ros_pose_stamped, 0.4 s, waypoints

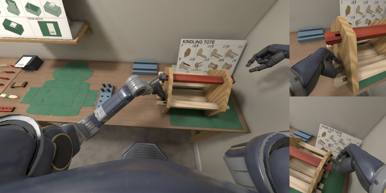R 468 -442 1198, 0 34 -94, 100 -1 0, 7, tips 15 31 125, 15 62 125, 6 44 74, -10 40 66, -21 39 59. L 412 -85 1010, -20 -59 -78, -97 1 25, 0, tips 16 -37 123, 16 -61 126, 7 -45 63, -10 -43 56, -22 -41 51. Base. Head 4 60. Camera 100 2 1534, 50 3 -87, 6 -100 0
right_pose: {position: {x: 0.4683, y: -0.4415, z: 1.1984}, orientation: {x: -0.699, y: -0.693, z: -0.124, w: 0.123}}
right_gripper: {position: 0.0066}
right_thumb: {thumb_x: 0.0150, thumb_y: 0.0314, thumb_z: 0.1248}
right_index: {index_x: 0.0154, index_y: 0.0623, index_z: 0.1254}
right_middle: {middle_x: 0.0063, middle_y: 0.0437, middle_z: 0.0742}
right_ring: {ring_x: -0.0099, ring_y: 0.0401, ring_z: 0.0661}
right_little: {little_x: -0.0214, little_y: 0.0390, little_z: 0.0595}
left_pose: {position: {x: 0.4124, y: -0.0846, z: 1.0098}, orientation: {x: 0.691, y: -0.642, z: 0.135, w: 0.305}}
left_gripper: {position: 0.0002}
left_thumb: {thumb_x: 0.0160, thumb_y: -0.0374, thumb_z: 0.1225}
left_index: {index_x: 0.0161, index_y: -0.0607, index_z: 0.1255}
left_middle: {middle_x: 0.0065, middle_y: -0.0446, middle_z: 0.0628}
left_ring: {ring_x: -0.0103, ring_y: -0.0427, ring_z: 0.0558}
left_little: {little_x: -0.0217, little_y: -0.0414, little_z: 0.0513}
base: {forward: 0.0000, left: 0.0000, turn_left: 0.000}
head: {pan: 0.061, tilt: 1.048}

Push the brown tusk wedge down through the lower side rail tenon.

right_gripper: {position: 0.0065}
right_thumb: {thumb_x: 0.0152, thumb_y: 0.0315, thumb_z: 0.1248}
right_index: {index_x: 0.0153, index_y: 0.0629, index_z: 0.1255}
right_ring: {ring_x: -0.0099, ring_y: 0.0399, ring_z: 0.0660}
right_little: {little_x: -0.0207, little_y: 0.0390, little_z: 0.0589}
left_pose: {position: {x: 0.4124, y: -0.0847, z: 1.0099}, orientation: {x: 0.690, y: -0.642, z: 0.135, w: 0.305}}
left_gripper: {position: 0.0063}
left_thumb: {thumb_x: 0.0149, thumb_y: -0.0320, thumb_z: 0.1244}
left_index: {index_x: 0.0156, index_y: -0.0618, index_z: 0.1255}
left_middle: {middle_x: 0.0066, middle_y: -0.0438, middle_z: 0.0698}
left_ring: {ring_x: -0.0102, ring_y: -0.0404, ring_z: 0.0616}
left_little: {little_x: -0.0214, little_y: -0.0394, little_z: 0.0550}
base: {forward: -0.0001, left: -0.0001, turn_left: 0.000}
head: {pan: 0.058, tilt: 1.047}
